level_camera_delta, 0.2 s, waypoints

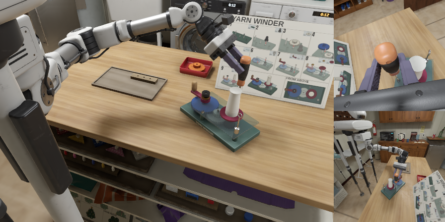R 227 424 715, 68 59 -45, -55 0 -83, 33. Base. Camera 1470, -1 64 77, 100 1 0

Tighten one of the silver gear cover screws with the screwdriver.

R502502502500533500468 B500500500
